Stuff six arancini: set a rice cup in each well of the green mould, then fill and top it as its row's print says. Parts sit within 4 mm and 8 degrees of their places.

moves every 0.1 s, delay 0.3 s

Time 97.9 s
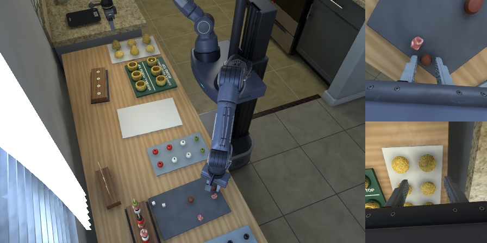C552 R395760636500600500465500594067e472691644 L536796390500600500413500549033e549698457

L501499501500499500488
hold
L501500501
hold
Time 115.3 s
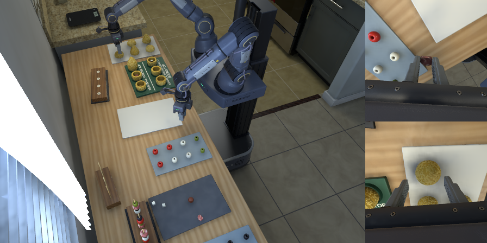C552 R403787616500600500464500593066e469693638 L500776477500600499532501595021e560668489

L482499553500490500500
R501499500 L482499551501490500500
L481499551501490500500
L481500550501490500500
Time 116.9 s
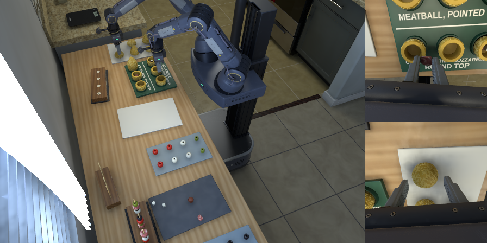C552 R402788616500600500464500593066e469693638 L467778564500600499474501596021e520676526

L497502508
hold
hold
hold
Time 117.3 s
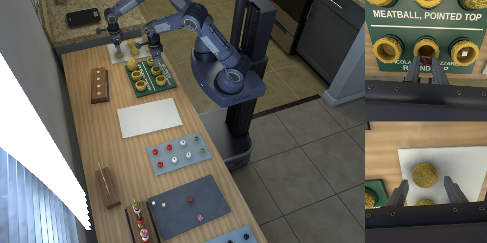C552 R402788616500600500464500593066e469693638 L463780574501600499469501595021e516679533

hold
R501499499 L502499498
R502498498 L502499497
hold
hold
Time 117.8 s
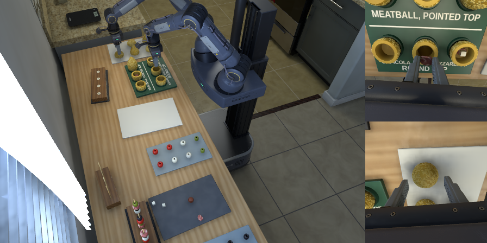C552 R402788616500600500464500593066e469693638 L463780574500600500469501595021e516679533

hold
R501504500 L501505500
R501510500 L501510499
R501516500 L501514499
R501518499 L501514499
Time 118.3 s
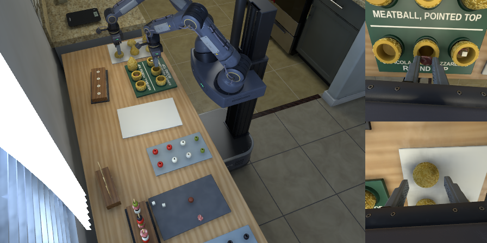C552 R402787616500600500464500593066e469693638 L463780573500600500469500595021e516679533

R502515499 L501512499
R502509499 L502508499
R501504499
hold
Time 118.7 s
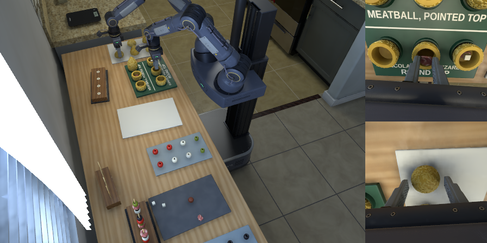C552 R402795616501600500464500593066e466696638 L463786573500600500469501595021e514682534

L501499500
R501498500500501501487 L501499500500500501511
R501499500
R501499499500500500500
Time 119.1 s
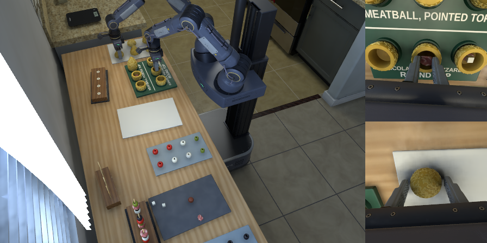C552 R402797616500600500464500593066e466697638 L463787573500600500469500595021e513682534

hold
R501499499
hold
hold
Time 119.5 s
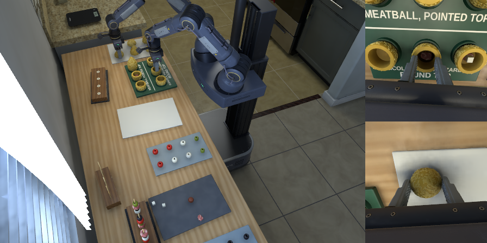C552 R402797616500600500464500593056e466697638 L463787573500600499469500595032e514682535

hold
R502496500e501501504 L501493499
R502491500 L501487496
R502483500 L501484482501499500500
R503476500 L500485466501499500489
R508471503 L499488455500499500500
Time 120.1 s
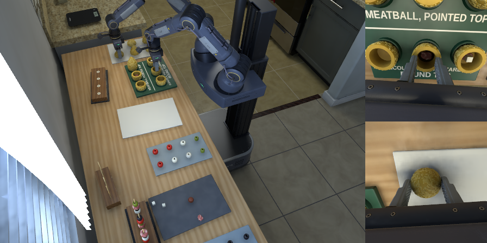C552 R403795616500600500464500593055e466696639 L463785573500600500469500595032e515681534

R515470508 L498491449
R523472513 L498493446500498500500
R528477516 L499495445
R531483518 L499496447500499500500
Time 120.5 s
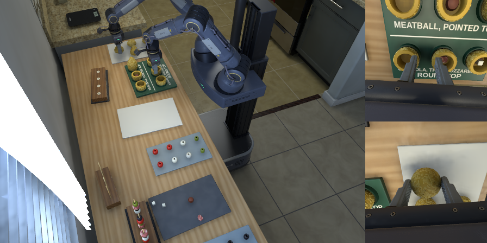C552 R405785618500600500464500593055e472690640 L462780556500600500468500595023e519677523

R533486520 L498497445499499500500
R535489521 L498498445499498500500
R534492520 L499498447
R535495521500500500500 L498498445500498500500
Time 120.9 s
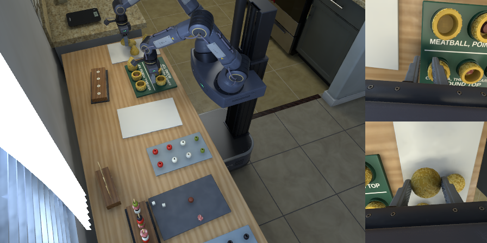C552 R418777625500600500464500593055e484680645 L461778532500600500466500594021e523675511

R533498519 L498499445
R528501516 L498500445500499500500
R522502512 L498500446500499500500
R515504508 L498501446
